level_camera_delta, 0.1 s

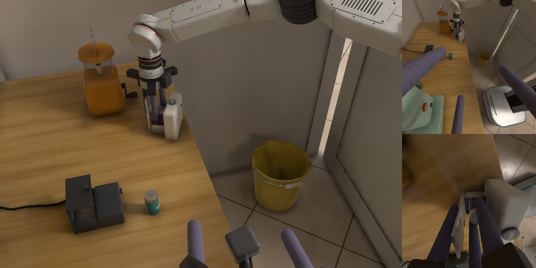R -148 708 929, 0 100 -4, 82 3 58, 39. L 37 426 264, -6 44 89, 93 -30 21, 116. Camera 765, -1 65 76, 100 2 0

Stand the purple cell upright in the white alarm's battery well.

R500507500500500500486 L500500500500500500500
